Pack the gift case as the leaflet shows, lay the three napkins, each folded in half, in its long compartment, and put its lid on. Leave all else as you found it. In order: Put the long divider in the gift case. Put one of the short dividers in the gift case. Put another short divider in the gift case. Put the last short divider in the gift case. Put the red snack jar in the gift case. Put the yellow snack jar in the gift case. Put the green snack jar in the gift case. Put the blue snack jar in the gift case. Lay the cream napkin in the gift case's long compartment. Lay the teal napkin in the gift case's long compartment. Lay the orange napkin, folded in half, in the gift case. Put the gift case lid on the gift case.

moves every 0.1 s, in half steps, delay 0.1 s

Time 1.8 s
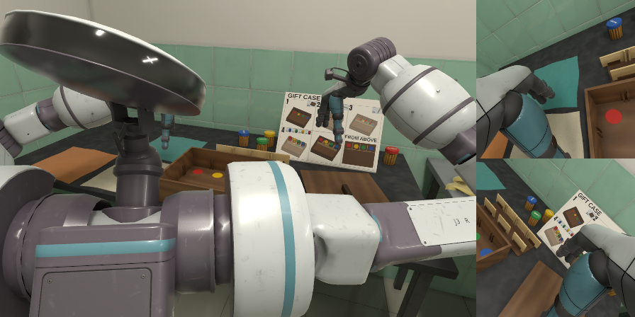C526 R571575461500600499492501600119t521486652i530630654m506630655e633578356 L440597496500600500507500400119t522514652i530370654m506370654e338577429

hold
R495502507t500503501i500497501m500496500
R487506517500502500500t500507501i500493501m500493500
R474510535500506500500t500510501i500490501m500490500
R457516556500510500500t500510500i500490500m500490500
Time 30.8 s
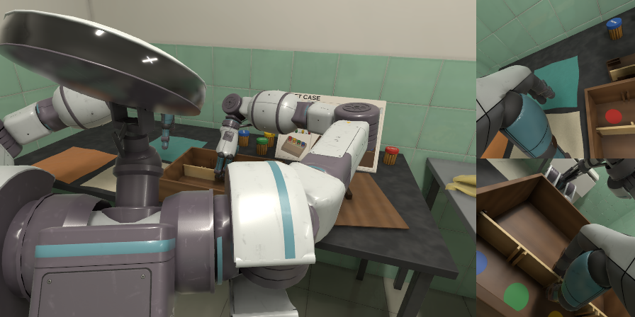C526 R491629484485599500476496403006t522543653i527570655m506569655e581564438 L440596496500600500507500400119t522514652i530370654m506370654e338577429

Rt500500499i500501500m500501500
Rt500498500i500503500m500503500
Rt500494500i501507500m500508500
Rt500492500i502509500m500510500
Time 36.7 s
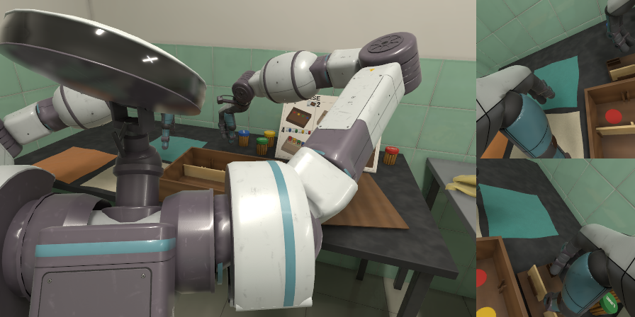C526 R493607520500600500464500593034t521531653i530585655m506585655e585522420 L440597496500600500507500400119t522514652i530370654m506370654e338576429

R488512512500536500500e484518525
R490512514500538500500e481520528
R488510512502538500500e479524530
R488510512502536500500e479526530
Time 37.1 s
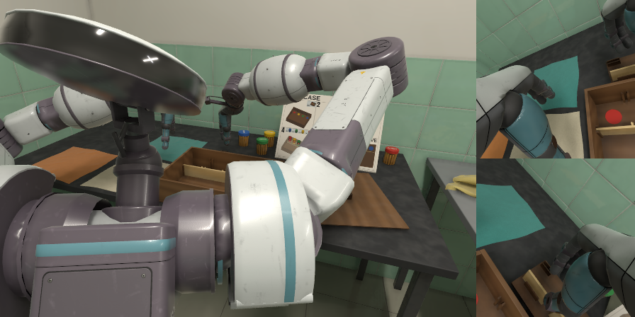C526 R491609523500600500490500600034t521531653i530585655m506585655e581524425 L440597496500600500507500400119t522514652i530370654m506370654e338576429

R488510512500536500500e479526530
R490512512500536500500e473528533
R490512512500536500500e475532533
R490510512500532500500e477532531
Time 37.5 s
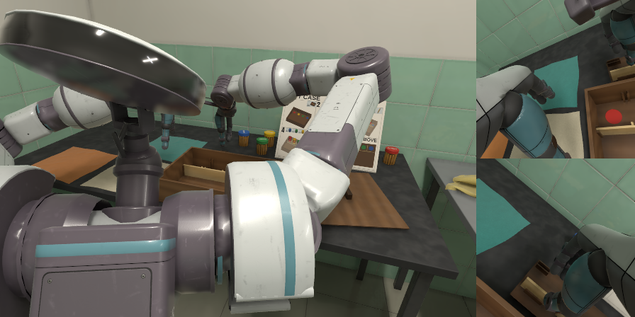C526 R489611525500600500516500599034t521531653i530585655m506585655e577530431 L440597496500600500507500400119t522514652i530370654m506370654e338576429

R492508510500524500500e478522524
R495506505500516498500
hold
hold
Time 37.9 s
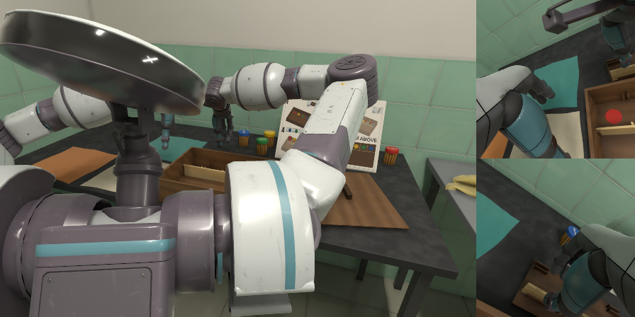C526 R487613527500600500532500595034t521531653i530585655m506585655e573534436 L440597496500600500507500400119t522514652i530370654m506370654e338577429

R500500500500500500500
hold
R500502500t500502500i500497500m500498500
R500506500t500504499i500497499
R500512500t501511498i500493498m500496499
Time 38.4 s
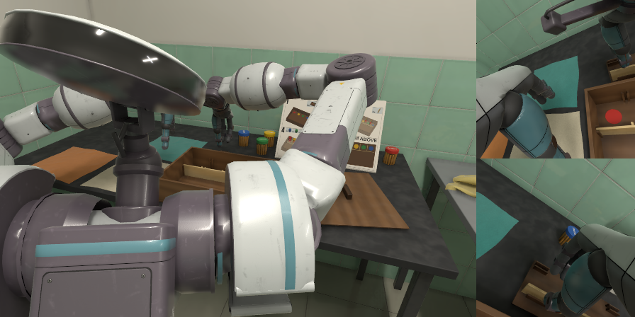C526 R487613527500600500532500595032t521532653i530583655m506584655e572534436 L440597496500600500507500400119t522514652i530370654m506370654e338576429

R500522500t500501500i500498500m500499500
R500532500t500505499i500496499m500498499
R500538498t499496501i500503501m500501500
R500538498
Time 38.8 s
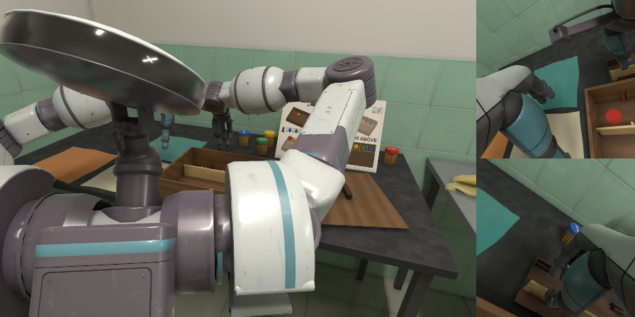C526 R487618527500600500532500595022t522538652i529579654m506582654e572536437 L440597496500600500507500400119t522514652i530370654m506370654e338576429

R500534500m500501501e503524508
R500530502e506534509
R500526500e508538509
R500522500e505532507
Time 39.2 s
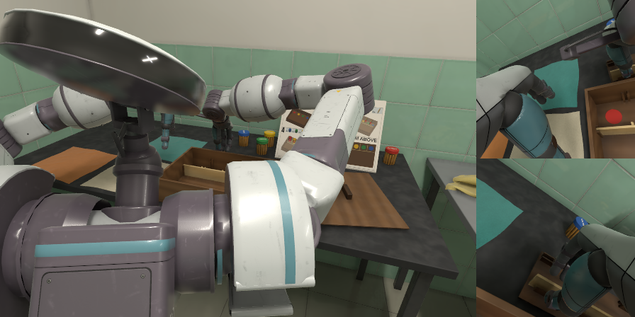C526 R487624527500600500532500595028t521535653i530582655m506583655e572540438 L440597496500600500507500400119t522514652i530370654m506370654e338576429

R500514500
R500508500
R500504500
hold
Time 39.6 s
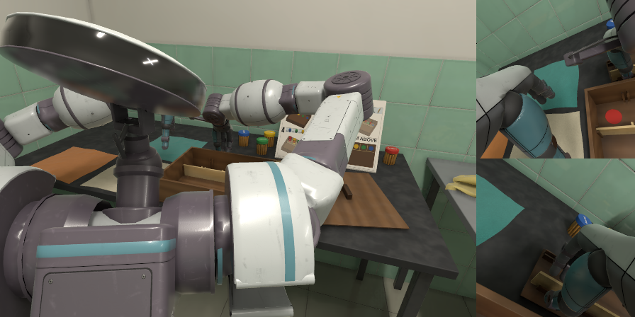C526 R487627527500600500532500595028t521534653i530582655m506583655e573544439 L440597496500600500507500400119t522514652i530370654m506370654e338577429

hold
Rt500502500i500498500m500497500
Rt500505500i500495500m500494500
Ri500495500m500494500
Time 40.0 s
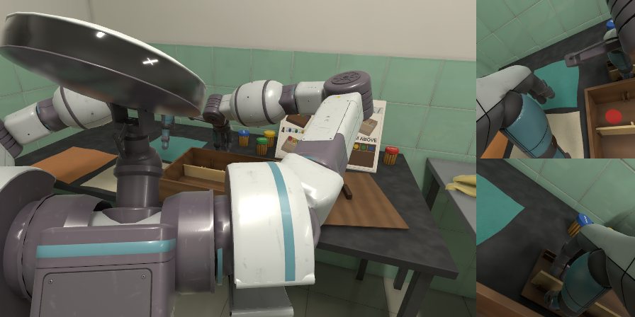C526 R487628527500600500532500595025t521535653i530581655m506581655e573545439 L440597496500600500507500400119t522514652i530370654m506370654e338577429

Rt500504500i500495500m500494500
Rt500504500i500495500m500494500
Ri500494500m500494499
Rt500504500i500494500m500494499
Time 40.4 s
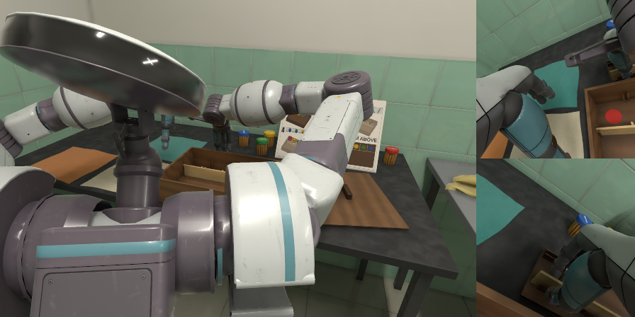C526 R487628527500600500532500595012t521541653i529574655m506573655e573545439 L440597496500600500507500400119t522514652i530370654m506370654e338577429

Rt500504500i500494500m500494500
Rt500504500i500494500
Rt500504500i500495500m500499500
R500500500t501512496i500492496m500496497
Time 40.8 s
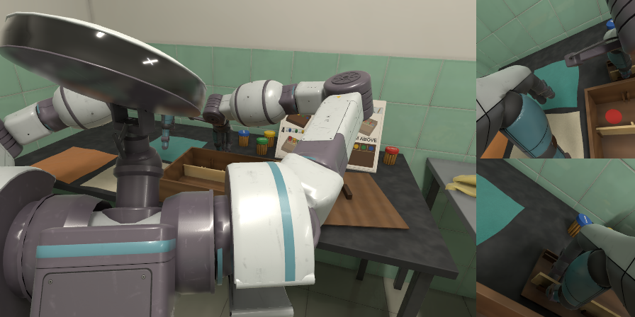C526 R487627527500600500532500595003t521544653i530568655m506568655e573545439 L440597496500600500507500400119t522514652i530370654m506370654e338577429

Rt503525490i500484492m501492495
Rt505535483i499477488m501488493
Rt504533485m501488494
Rm500487494
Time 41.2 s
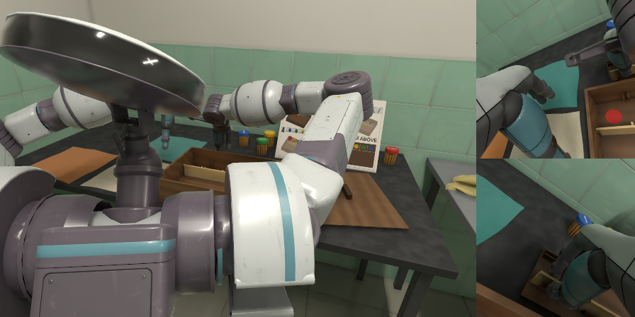C526 R487628527500600500532500595000t522548652i531567654m506567654e573545439 L440597496500600500507500400119t522514652i530370654m506370654e338577429

hold
Rm501487494
hold
R500498500
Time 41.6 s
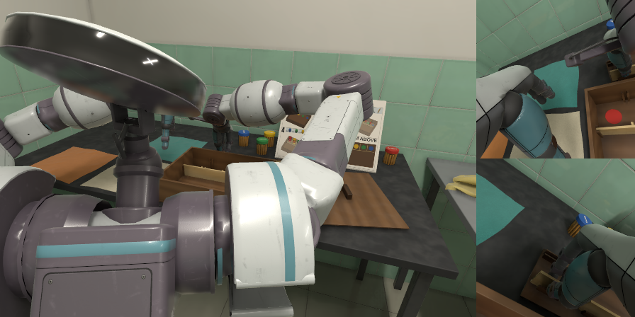C526 R487627527500600500532500595000t522548652i531566654m506567654e573545439 L440597496500600500507500400119t522514652i530370654m506370654e338577429

R500494500
R500488500
R500482500
R500474500
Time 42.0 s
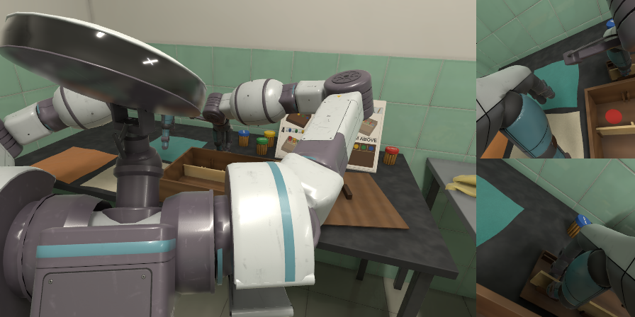C526 R487626527500600500532500595000t522548652i531566654m506567654e573544439 L440597496500600500507500400119t522514652i530370654m506370654e338577429

R500466500500498500500
R500454498500494500500
R499444496500492500500
R499438494500490500500e512480486
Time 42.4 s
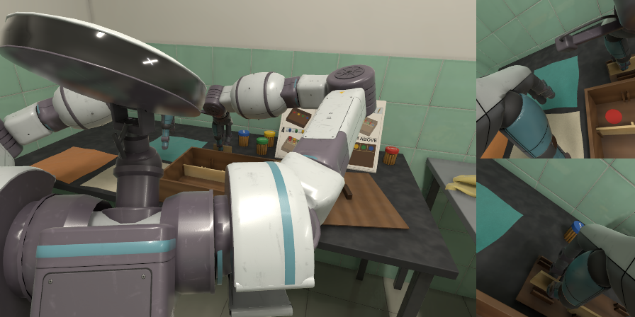C526 R487618526500600500529500596000t522548652i531566654m506567654e574541438 L440597496500600500507500400119t522514652i530370654m506370654e338577429

R497438492500486500500e516486485
R496452491500480500500e518490485
R494470487500474500500
R491482481500468500500
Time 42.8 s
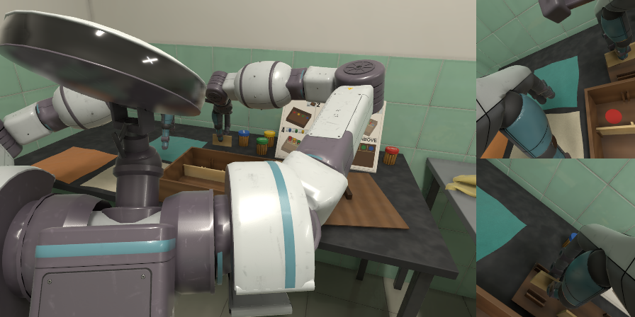C526 R486607525500600500518500598000t522548652i531566654m506567654e577537434 L440597496500600500507500400119t522514652i530370654m506370654e338577429

R490490479500464500500
R490494477500464500500
R490496477498464500500
R488496478498462500500
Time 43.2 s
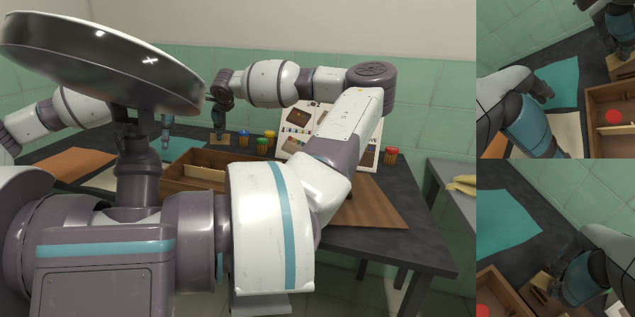C526 R484605520500600500493500600000t522548652i531566654m506567654e582537431 L440597496500600500507500400119t522514652i530370654m506370654e338577429

R490496479500462500500e526518487
R490496479500464502500
R490496479498464502500
R490494479498464500500
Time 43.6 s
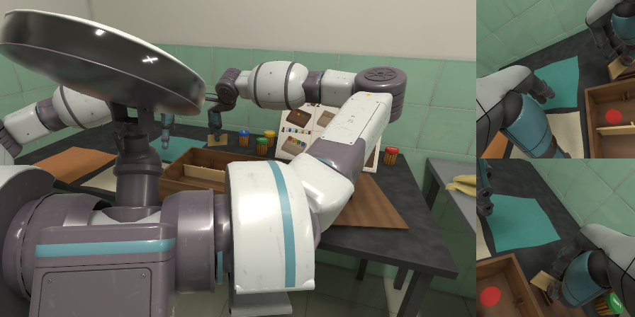C526 R482604516500600500467500594000t522548652i531566654m506567654e587540428 L440597496500600500507500400119t522514652i530370654m506370654e338576429

R488494480500464500500
R488494478500462500500t504532485m501486493
R490496477498462500500e515522495
R490496477498464500500
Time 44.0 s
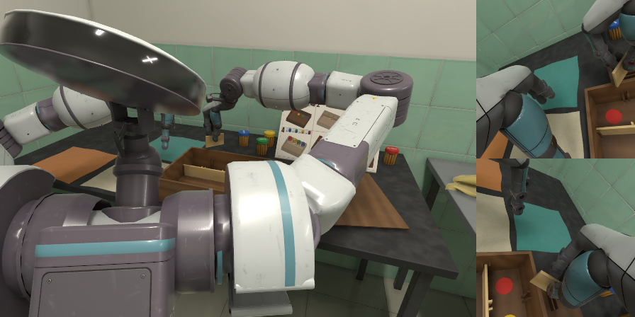C526 R479603512501600501443500582000t522548652i531566654m507567654e590542426 L440597496500600500507500400119t522514652i530370654m506370654e338577429

R488500480498464500500
R488500478500462500500
R488504476500462500500
R489506475498464500500
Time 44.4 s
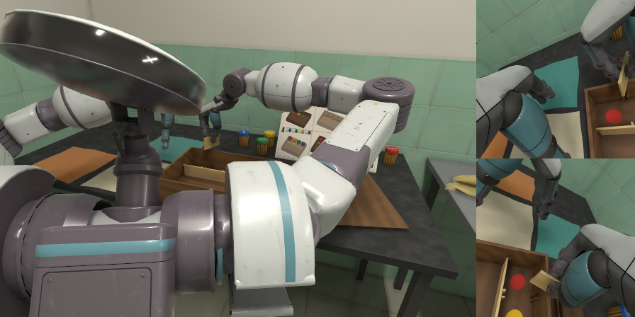C526 R477603507501600501424500565000t522548652i531566654m508567654e591546426 L440597496500600500507500400119t522514652i530370654m506370654e338577429

R489506475498464500500
R491508475498464500500
R489508475498466500500e499526508
R493506481498472500500e496526511
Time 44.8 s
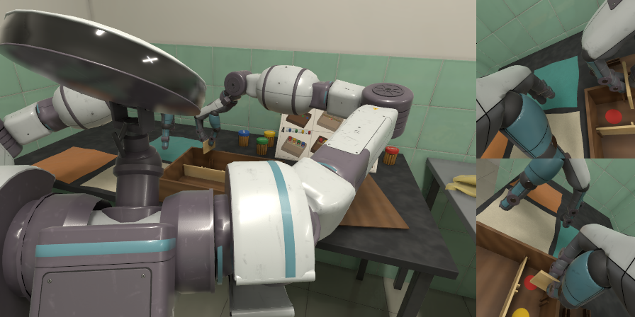C526 R475604502500600500410500543000t522548652i531566654m508567654e592549427 L440597496500600500507500400119t522514652i530370654m506370654e338577429

R494506487498480500500
R497502494500490500500
hold
hold
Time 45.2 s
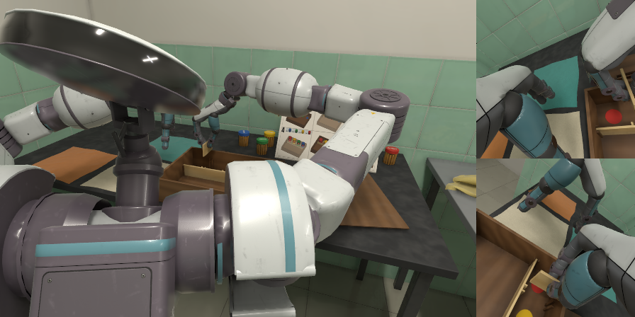C526 R474605499500600500405500532000t522548652i531566654m508567654e591553429 L440597496500600500507500400119t522514652i530370654m506370654e338576429

hold
R500504500
R500508500502500502500
R498514498t505532485m499486492
R498518498504500501500
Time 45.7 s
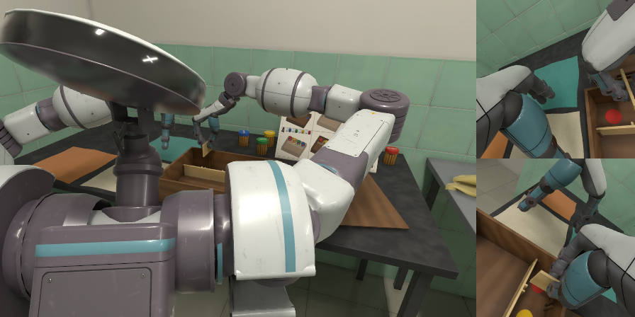C526 R474605499500600501405500532000t522548652i531566654m508567654e592553428 L440597496500600500507500400119t522514652i530370654m506370654e338576429

R496520499505500503500
R498520500505500503500
R500520500
R500518502
